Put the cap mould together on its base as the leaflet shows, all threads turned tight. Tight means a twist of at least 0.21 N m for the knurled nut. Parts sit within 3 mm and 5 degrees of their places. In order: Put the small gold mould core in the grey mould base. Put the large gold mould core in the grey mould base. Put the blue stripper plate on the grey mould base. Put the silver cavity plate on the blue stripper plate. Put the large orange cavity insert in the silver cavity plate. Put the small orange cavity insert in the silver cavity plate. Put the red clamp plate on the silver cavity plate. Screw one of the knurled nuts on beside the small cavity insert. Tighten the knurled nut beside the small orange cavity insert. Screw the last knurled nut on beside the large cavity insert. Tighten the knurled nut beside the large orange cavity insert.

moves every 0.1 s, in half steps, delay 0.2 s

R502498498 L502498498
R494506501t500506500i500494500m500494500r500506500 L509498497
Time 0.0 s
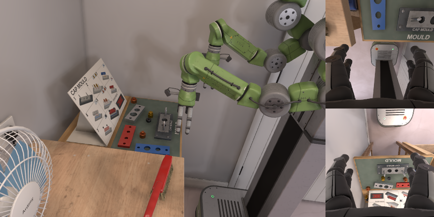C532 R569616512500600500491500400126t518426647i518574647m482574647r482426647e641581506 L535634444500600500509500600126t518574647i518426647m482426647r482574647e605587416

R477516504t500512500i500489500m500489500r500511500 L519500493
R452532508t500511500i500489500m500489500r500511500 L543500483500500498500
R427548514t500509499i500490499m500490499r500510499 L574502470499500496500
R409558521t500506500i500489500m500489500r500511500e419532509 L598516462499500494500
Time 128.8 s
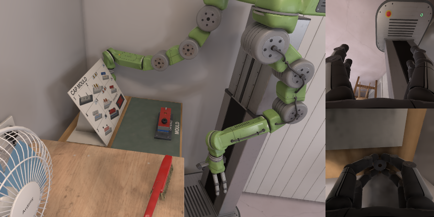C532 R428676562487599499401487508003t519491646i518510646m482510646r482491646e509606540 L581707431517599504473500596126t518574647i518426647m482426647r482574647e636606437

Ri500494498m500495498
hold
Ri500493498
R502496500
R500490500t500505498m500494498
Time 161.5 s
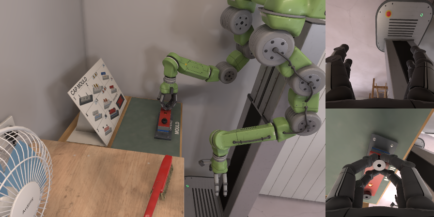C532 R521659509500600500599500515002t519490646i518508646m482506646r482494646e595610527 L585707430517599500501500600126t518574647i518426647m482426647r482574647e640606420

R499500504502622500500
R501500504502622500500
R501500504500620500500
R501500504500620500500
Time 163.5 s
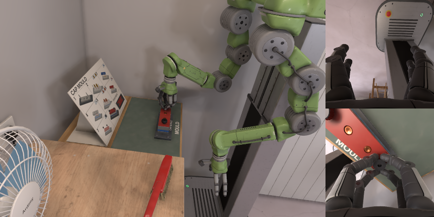C532 R521659510500600500430500571002t519490646i518509646m482507646r482495646e591622527 L585707430517599500501500600126t518574647i518426647m482426647r482574647e640606420

R502500500500494500500t499503498i500494497m500494497r500505497
R502500500500486500500t500497500i500502499m500503499r500496499
R502500500500476500500t500494500i500507500m500510500r500490500
R500500500500462500500t499493501i500508501m500511501r500489501
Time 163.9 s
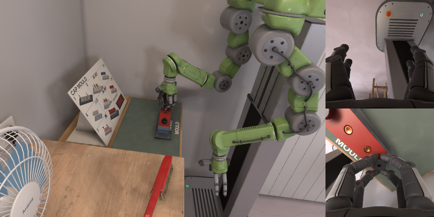C532 R521659510500600500428500569004t519489646i518510646m482507646r482494646e591622527 L585707430517599500501500600126t518574647i518426647m482426647r482574647e640606420

R500498500500428500500t499494501i500507501m500510501r500489501
R502498500500396500500t500498501i500504501m500504501r500495501
R500500502500382500500i500501500r500499500
R500500502500378500500t500501500i500499500m500499500
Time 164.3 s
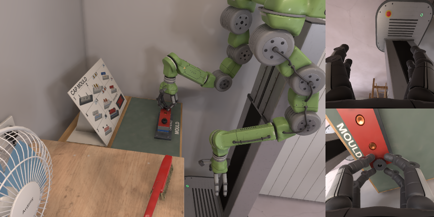C532 R521659510500600500406500535019t518482647i518518647m482518646r482482647e591621527 L585707430517599500501500600126t518574647i518426647m482426647r482574647e640606420

R500500500500378500500
R500500500500378500500
R500500500500378500500
R500500500500378500500
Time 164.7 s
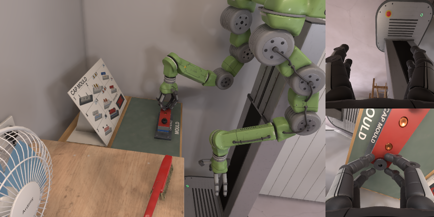C532 R521659510500600500414500449019t518483647i518517647m482518647r482482647e592618527 L585707430517599500501500600126t518574647i518426647m482426647r482574647e640606420

R500500500500378500500
R500500500500378500500
R500498500500378500500
R500498500500378500500
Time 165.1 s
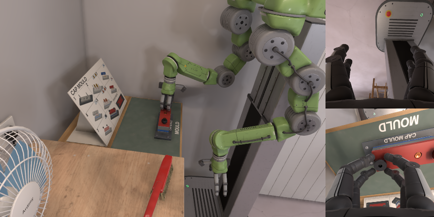C532 R521659510500600500486500401018t518483647i518517647m482518647r482482647e593615527 L585707430517599500501500600126t518574647i518426647m482426647r482574647e640606420

R500500500500378500500
R500500502500378500500
R500500500500378500500
R500500500500378500500
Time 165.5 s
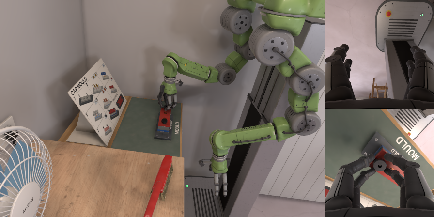C532 R521659510500600500568500427018t518483647i518517647m482518647r482482647e594612527 L585707430517599500501500600126t518574647i518426647m482426647r482574647e640606420

R502500500500378500500
R500498500500378500500
R500500500500378500500
R500500502500378502500
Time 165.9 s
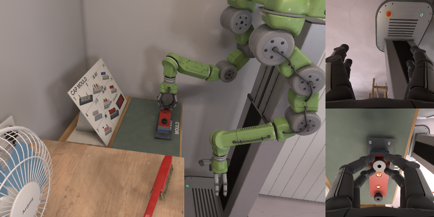C532 R521659510501600500600499508018t518483647i518517647m482518647r482482647e594608527 L585707430517599500501500600126t518574647i518426647m482426647r482574647e640606420

R500500500498378502500e506468501 Le500502500
R500500500500378500500
R500500500500378500500e502492500
R500500500500378500500
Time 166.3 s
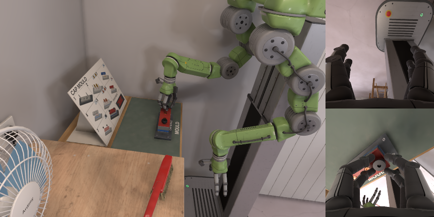C532 R521659510500600500556500583018t518483647i518517647m482518647r482482647e595603528 L585707430517599500501500600126t518574647i518426647m482426647r482574647e640606420

R500498502500378500500e502502500
R500498500500386500500
R500500500500428500500
hold
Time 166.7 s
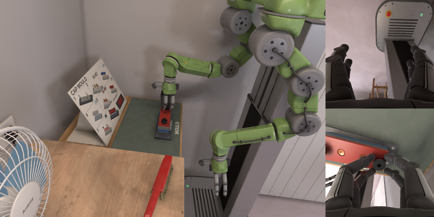C532 R521659510500600500471500596018t518483647i518517647m482518647r482482647e595601528 L586707430517599500501500600126t518574647i518426647m482426647r482574647e641607420

R500500502500496500500
hold
R500500500
Rt500503500i500497500m500497500r500503500
R500500500500504500500t500505500i500495500m500495500r500505500
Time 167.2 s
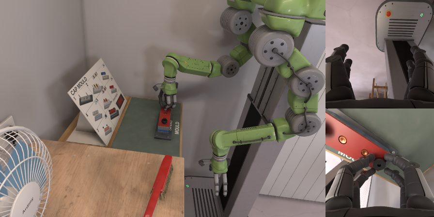C532 R521659510500600500451500587018t518483647i518517647m482518647r482482647e595601528 L585707430517599500501500600126t518574647i518426647m482426647r482574647e641607420

R500500500500508500500t500505500i500495500m500495500r500505500
R500500500500514500500t500501500i500495500m500495500r500505500
R500500500500520500500i500494500m500495500r500505500
R500500502500528500500i500499500m500495500r500505500
R500500500500542500500m500495500r500505500
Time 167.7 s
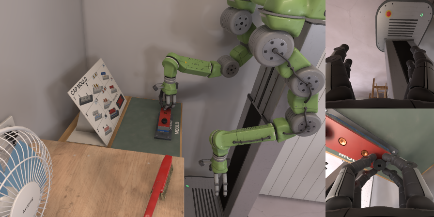C532 R521659510500600500456500590011t518486647i518513647m482512647r482487647e595601528 L585707430517599500501500600126t518574647i518426647m482426647r482574647e641607420

R502500500500574500500m500494500r500500499
R500500500500602500500t500504499i500494498m500495498r500505498
R500500500500616500500t500509497i500487495m500490495r500511495
R500500500500620500500t500512495i500482492m500485491r500517492
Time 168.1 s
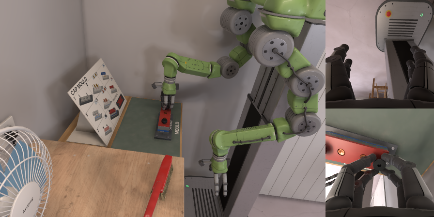C532 R521659510500600500489500599010t518486647i518511647m482509647r482491647e595603528 L585707430517599500501500600126t518574647i518426647m482426647r482574647e641607420

R500500500500620500500t500511495m500485492r500517492
R500498500500622500500t500511495i500483492m500485492
R498498502500622500500
R498498502500622500500
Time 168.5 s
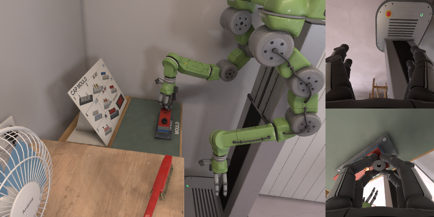C532 R521659510500600500568500573002t519489646i518507646m482506646r482493646e595607528 L585707430517599500501500600126t518574647i518426647m482426647r482574647e641607420

R498498502500620500500
R500498502500620500500
R499498504500620500500
R497498504502622500500
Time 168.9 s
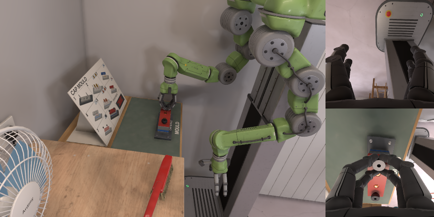C532 R521659510500600499600500493000t519491645i518506646m482506646r482493646e594611527 L586707430517599500501500600126t518574647i518426647m482426647r482574647e641607420

R499498504502622498500e494512499 Le494488501
R499498504500620500500
R501498506500620500500
R501498506500620500500
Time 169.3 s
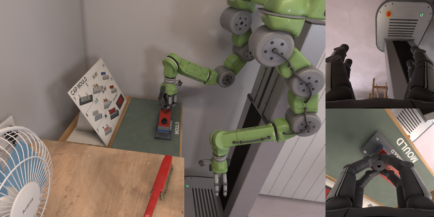C532 R521659509500600500558500418000t519491645i518506646m482506646r482493646e593615527 L585707430517599500500500600126t518574647i518426647m482426647r482574647e640606420

R501498504500622500500
R503498505500622500500
R503498505500620500500
R503498505500620498500
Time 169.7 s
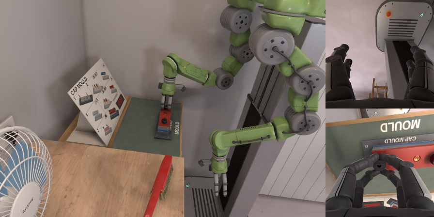C532 R520659509500600500473500404000t519492645i518506646m482506646r482494646e592619527 L585707430517599500501500600126t518574647i518426647m482426647r482574647e640606420

R504498503500620498500
R504498503500620500500
R504498503500622500500
R504498503500622500500
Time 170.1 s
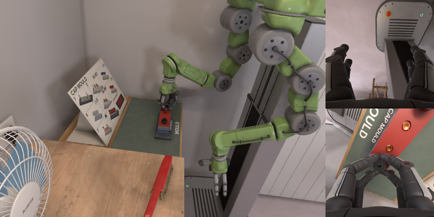C532 R520659510500600500409500460000t519492645i518506646m482507646r482494646e591622527 L585707430517599500501500600126t518574647i518426647m482426647r482574647e640605420

R504498503500620500500
R504498501500612500500
R504498501500572500500
hold
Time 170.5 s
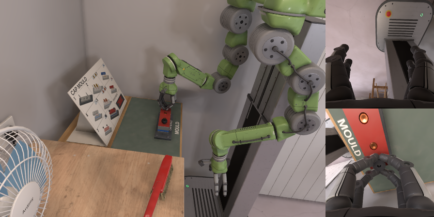C532 R520659510500600500411500545000t519492645i518506646m482506646r482494646e590624526 L585707430517599500501500600126t518574647i518426647m482426647r482574647e640605420

R504498501500504500500
hold
Ri500485493
R504498501500492500500t499504498i500491495m500491495r500509495
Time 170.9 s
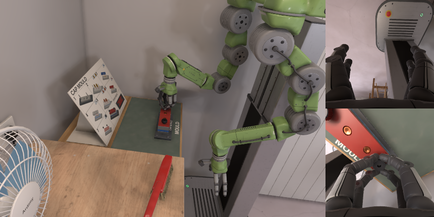C532 R520659510500600500430500571000t519492645i518506646m482506646r482494646e590624526 L585707430517599500501500600126t518574647i518426647m482426647r482574647e640605420

R504498501500486500500t499496500i500502499m500502499r500498499
R504498501500476500500t499491502i500510501m500510501r500490501
R504498501500460500500t499491502i500511501m500511501r500489501
R502498500500426500500t499492502i500510501m500511501r500489501
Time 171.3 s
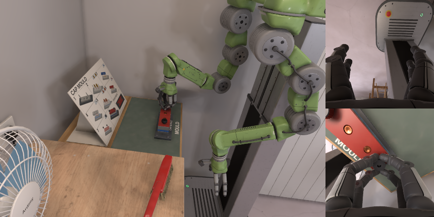C532 R520659510500600500427500569000t519491645i518507646m482507646r482493646e590624526 L585707430517599500501500600126t518574647i518426647m482426647r482574647e640606420

R502500500500396500500t500497500i500507500m500505500r500495500
R500500500500380500500t500500499i500501500m500501500r500499500
R500500500500378500500t500501500r500501500
R500500500500378500500t500501500i500498500
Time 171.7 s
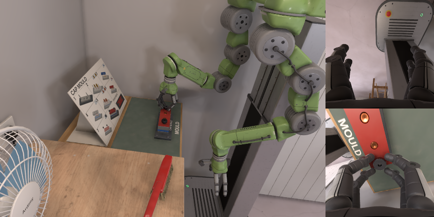C532 R521659510500600500403500525021t518481647i518519647m482518646r482482646e591623527 L586707430517599500501500600126t518574647i518426647m482426647r482574647e640605420

R500500500500378500500
R500500500500378500500
R500500500500376500500
R500500502500378500500
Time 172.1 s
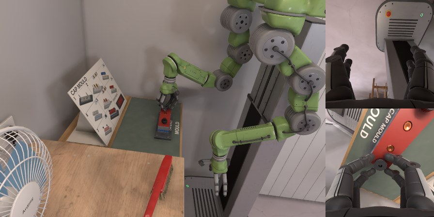C532 R521659510500600500420500440019t519482647i518518647m482518646r482482646e592620527 L585707430517599500501500600126t518574647i518426647m482426647r482574647e640606420

R500500500500378500500
R500500500500378500500
R500498500500378500500
R500498500500378500500
